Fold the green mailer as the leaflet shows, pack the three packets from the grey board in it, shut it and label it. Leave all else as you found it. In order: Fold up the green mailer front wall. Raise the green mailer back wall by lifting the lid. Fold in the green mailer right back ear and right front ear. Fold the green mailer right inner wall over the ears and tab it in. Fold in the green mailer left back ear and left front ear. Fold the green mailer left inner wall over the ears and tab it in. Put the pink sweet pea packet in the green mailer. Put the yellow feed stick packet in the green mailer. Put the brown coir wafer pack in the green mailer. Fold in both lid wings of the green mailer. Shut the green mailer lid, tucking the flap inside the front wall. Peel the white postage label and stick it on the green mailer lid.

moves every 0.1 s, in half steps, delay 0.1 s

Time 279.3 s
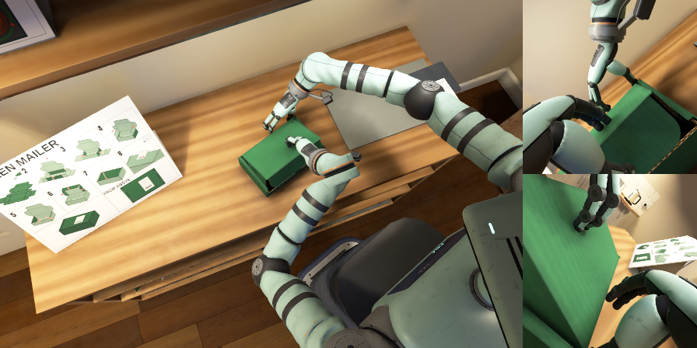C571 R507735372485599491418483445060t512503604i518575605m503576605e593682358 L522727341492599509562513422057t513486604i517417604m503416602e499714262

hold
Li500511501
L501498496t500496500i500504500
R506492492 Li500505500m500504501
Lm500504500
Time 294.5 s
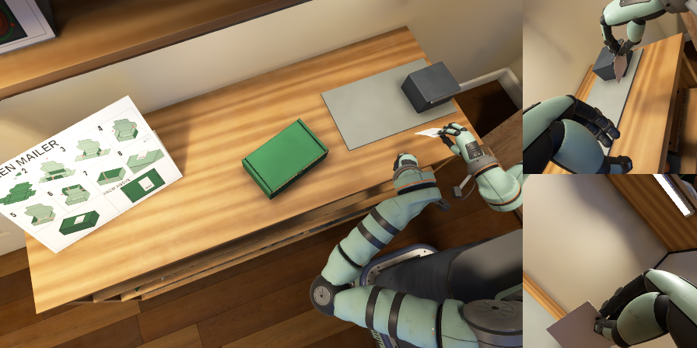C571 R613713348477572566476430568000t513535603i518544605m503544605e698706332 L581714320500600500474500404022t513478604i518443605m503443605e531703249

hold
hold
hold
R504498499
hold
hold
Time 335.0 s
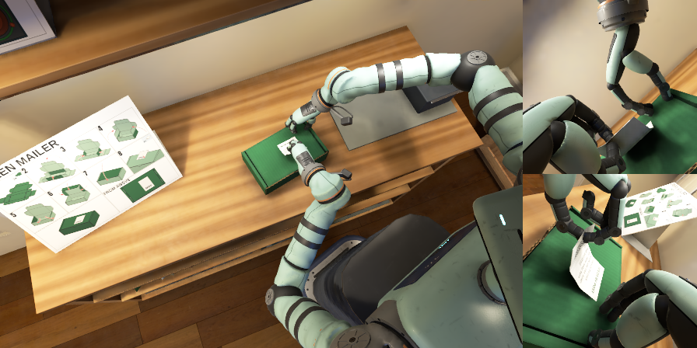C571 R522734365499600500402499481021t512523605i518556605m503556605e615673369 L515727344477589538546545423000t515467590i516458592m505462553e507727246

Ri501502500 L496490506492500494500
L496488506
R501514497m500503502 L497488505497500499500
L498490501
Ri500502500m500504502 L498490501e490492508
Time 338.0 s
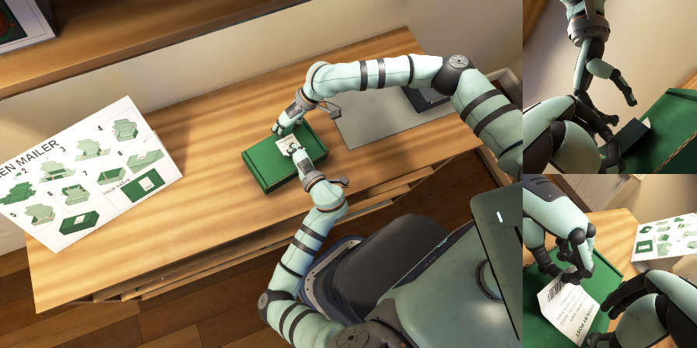C571 R512728359500600500409500459027t513520604i517559605m503559605e604673366 L515733344468579553541562433000t515466590i516458592m505462553e502726241

R495506491500496500500
R495506491
R495506491500498500500
R498504492500498500500
R498502494
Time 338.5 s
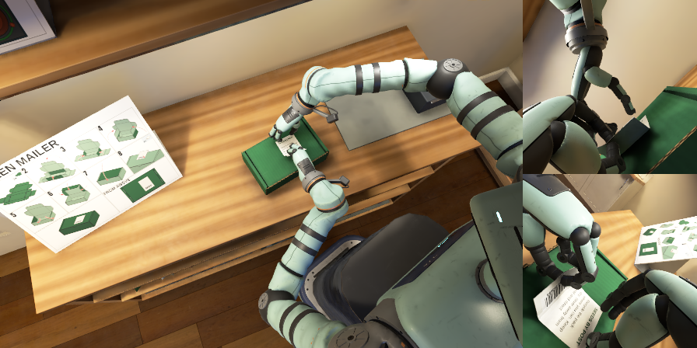C571 R510730358500600500410500456027t513520604i517559605m503559605e602675364 L515733344468579552541561433000t514467590i516458592m505462553e502727241

hold
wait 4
R503496497
L501496497
hold
hold
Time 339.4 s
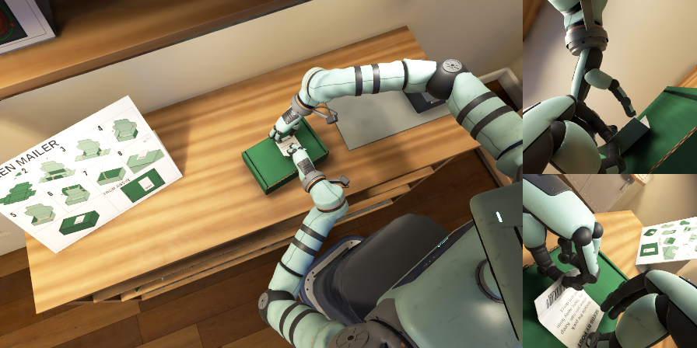C571 R510730357500600500410500456027t513520604i517559605m503559605e602675364 L515733344468579552541561433000t514466590i516458592m505462553e502727241

R501498497 L500498500500498500500
R501500497 L500498500500494500500
R501502497 L501496502500494500500
R503504497 L501496502500496500500
R501504497500498500500
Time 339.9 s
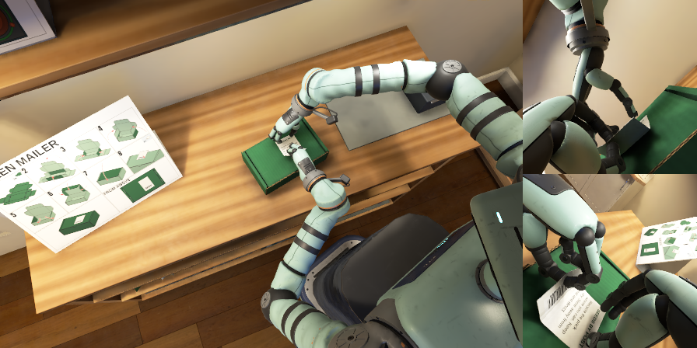C571 R510731357500600500410500456027t513520604i517559605m503559605e602676364 L515733345466579551543561434000t514467590i516458592m505462553e504727242

R502504499
R501506497
R501510497
R502512499
R502514499i500501500
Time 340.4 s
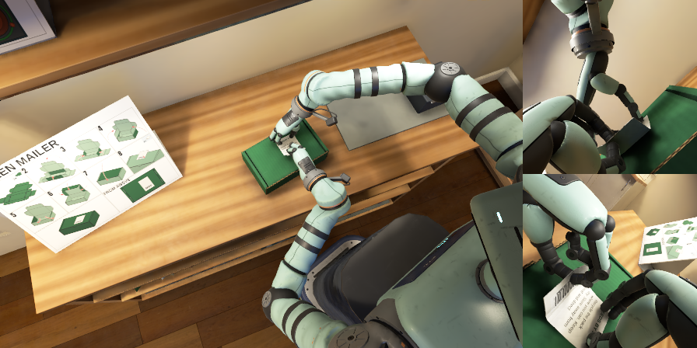C571 R510734357500600500411500455027t513520604i517558605m503559605e602677364 L515732345466579551544561434000t514467590i516458592m505462553e504727242

R502514499
hold
Rm500500501
Ri500502500 L500498500
hold
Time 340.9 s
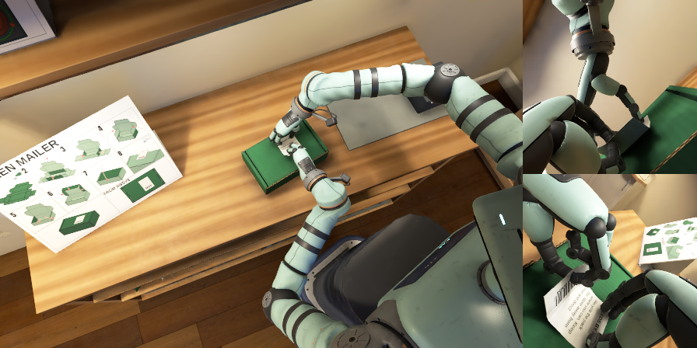C571 R510734357500600500411500455027t513519604i517558605m504559605e601677363 L515733344466579551544561434000t514466590i516458592m505462553e504727242

Rm500501501
Rt499500501i501502501
L499498503
hold
Rm500501501
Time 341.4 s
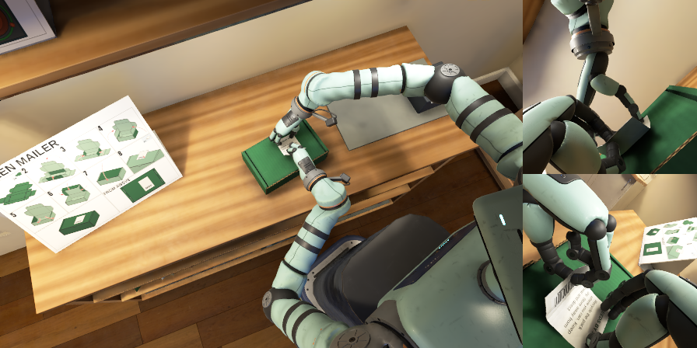C571 R510733357500600500411500455027t513520605i518560606m504559605e601677364 L515733345466579551544561434000t514467590i516458592m505462553e504727243

Ri500501500
hold
Rt499499500 Lt502492496i502508495
Lt499500500i500501500
Rm499502501 L500498500t500501500i500499500
Ri499500500 Lt500502500i500498500
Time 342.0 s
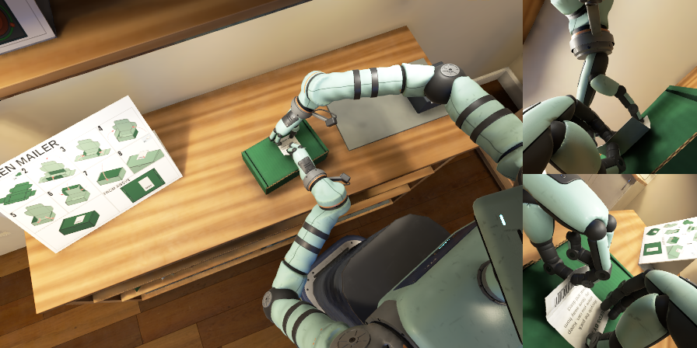C571 R510733357500600500411500455027t513519605i518560605m504559605e601677363 L515733345466579551544561434000t514467591i516458592m505462553e504727243

Lt500503500i500497500
Rm500502502 Lt500503500i499497500
Lt500509500i499490500m500501504
Lt500513501i499489500m500501506
Rm500503502 Lt500513501i499492500m500501507
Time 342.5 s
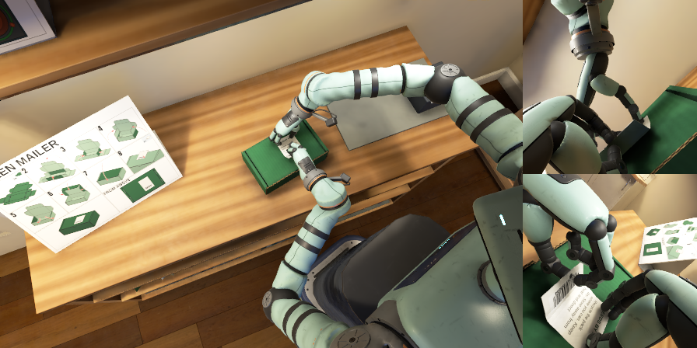C571 R510733357500600500411500455027t513519605i517560605m503558605e601677363 L515732345466579551544561434004t514473591i515450592m505463555e504727243

Ri501500500 Lt500509500m500500505
Lt501505498m500500504
Rm500504502
Lt501503498
hold
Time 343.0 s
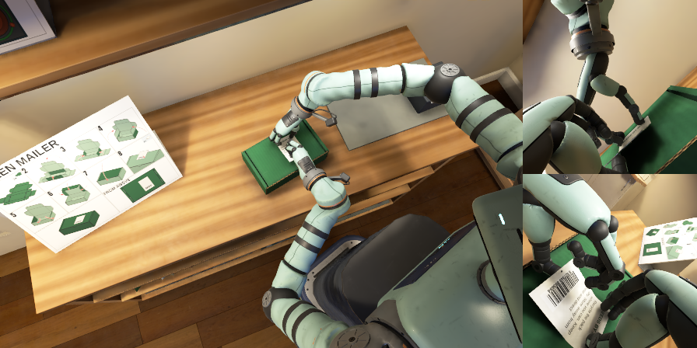C571 R510733357500600500411500455028t513519605i518560605m504558605e601677364 L514732345466579551544561434015t514481590i514445592m505464562e504727243

Rt498500500 Lt501502499
Rm499505502 L502498499t501501499
hold
Lt501500498
Lt501499499
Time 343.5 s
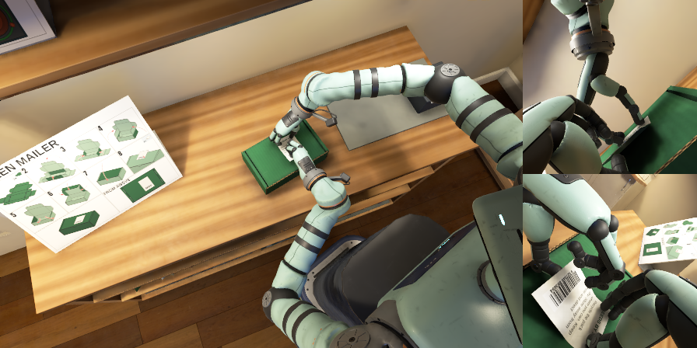C571 R510734357499600500411500455027t512519604i518560605m503559605e601677364 L515732345466579551544561434014t515481588i514445592m505464562e504727243

L500498500
Rm500505502 Lt500499500
Rt499500500 Lt499498502
Lt499496503
Rm500506502 Lt499497502
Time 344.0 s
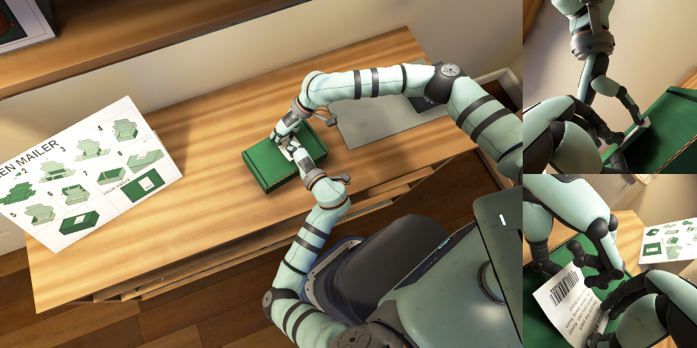C571 R510734357499600500411499455027t513519604i518560605m503559605e601677364 L515732345466579551544561434012t515479590i514445592m505464562e504727243

hold
Ri499500500
hold
Ri499499500
hold
L503496495
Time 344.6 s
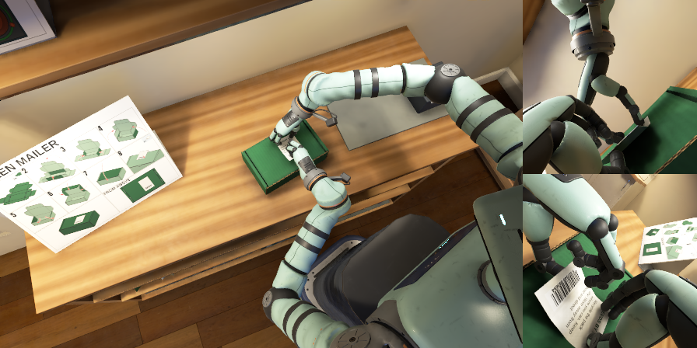C571 R510734357499600500411499455027t513520604i517560605m503559605e601677364 L515732345466579551544561434010t515477590i514445592m505464562e504727243

L506496485
Ri500499500 L510496478
L513496475
L515492468t499506500i499494499e505508482
Re497500499 L514488460t499510501i499490499e502508474
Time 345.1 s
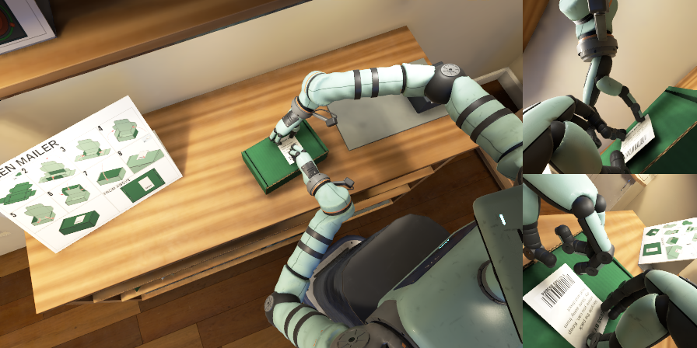C571 R510734357499600500411499455027t513520604i517559605m503559605e601677364 L518731340466579551544561434010t515477590i514445592m505464562e506729238

Rt499499501m500506502 L501482451e495506464
Ri501499500 L478472446497502499500t499506500e479498456
L461466443495504497500e467492450
L456464441495504497500e462488447
L459466446497502497500e466486452
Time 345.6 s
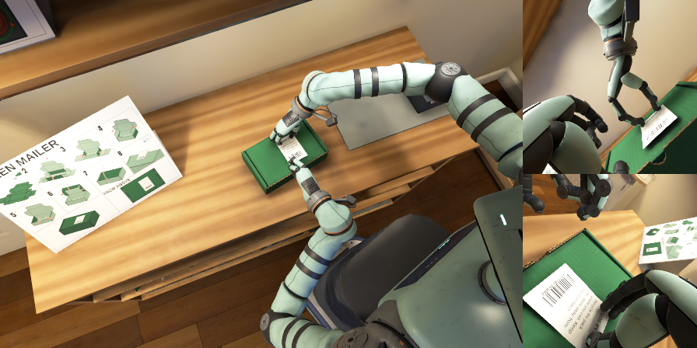C571 R510733357500600500410500455026t513520605i518559605m503560605e601676364 L513724325468581550543559432025t513487591i513435591m505464562e499728225

Rt499498500i499501500 L470474459497502499500e474486464
L482484476
Rt499498500 L493494492498500501500
Rt499498500 L498498501
Ri500501500
